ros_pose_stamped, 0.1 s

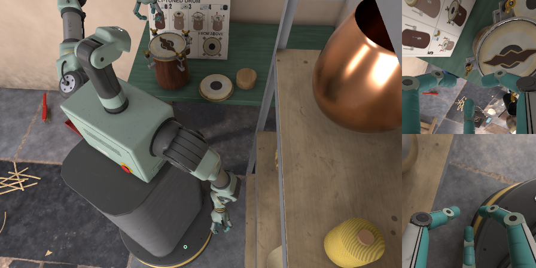R 88 -314 333, -34 -25 -91, -28 95 -15, 36, tips 0 -26 146, 22 13 147, -22 13 147. L 548 350 1066, 0 1 -100, -6 -100 -1, 43, tips 0 30 133, 26 -15 132, -26 -15 132. Base. Camera -224 -482 1839, 42 33 -85, 56 -83 -4
right_pose: {position: {x: 0.0878, y: -0.3141, z: 0.3330}, orientation: {x: 0.125, y: -0.969, z: 0.103, w: 0.187}}
right_gripper: {position: 0.0356}
right_thumb: {thumb_x: 0.0000, thumb_y: -0.0257, thumb_z: 0.1464}
right_index: {index_x: 0.0223, index_y: 0.0129, index_z: 0.1467}
right_middle: {middle_x: -0.0225, middle_y: 0.0129, middle_z: 0.1467}
left_pose: {position: {x: 0.5478, y: 0.3499, z: 1.0656}, orientation: {x: -1.000, y: 0.030, z: -0.001, w: 0.003}}
left_gripper: {position: 0.0431}
left_thumb: {thumb_x: 0.0000, thumb_y: 0.0296, thumb_z: 0.1329}
left_index: {index_x: 0.0259, index_y: -0.0145, index_z: 0.1325}
left_middle: {middle_x: -0.0256, middle_y: -0.0145, middle_z: 0.1325}
base: {forward: 0.0000, left: 0.0000, turn_left: 0.000}

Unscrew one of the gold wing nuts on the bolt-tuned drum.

right_pose: {position: {x: 0.0880, y: -0.3142, z: 0.3330}, orientation: {x: 0.125, y: -0.969, z: 0.103, w: 0.187}}
right_gripper: {position: 0.0358}
right_thumb: {thumb_x: 0.0000, thumb_y: -0.0257, thumb_z: 0.1470}
right_index: {index_x: 0.0230, index_y: 0.0130, index_z: 0.1466}
right_middle: {middle_x: -0.0220, middle_y: 0.0130, middle_z: 0.1466}
left_pose: {position: {x: 0.5482, y: 0.3503, z: 1.0591}, orientation: {x: -0.995, y: 0.104, z: -0.001, w: 0.002}}
left_gripper: {position: 0.0438}
left_thumb: {thumb_x: 0.0000, thumb_y: 0.0294, thumb_z: 0.1328}
left_index: {index_x: 0.0261, index_y: -0.0146, index_z: 0.1326}
left_middle: {middle_x: -0.0259, middle_y: -0.0146, middle_z: 0.1326}
base: {forward: -0.0002, left: -0.0001, turn_left: 0.000}
